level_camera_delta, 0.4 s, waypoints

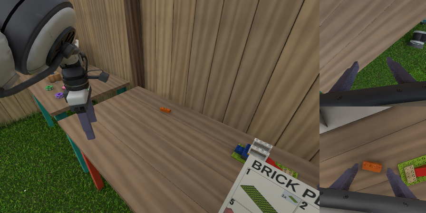R 521 503 199, 0 100 0, -32 0 95, 86. L -252 375 422, 0 100 0, 28 0 -96, 86. Base. Camera 553, 0 56 83, 100 0 0

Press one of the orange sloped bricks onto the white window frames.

R501522498500509500500 L500500500500500500500 B500500500
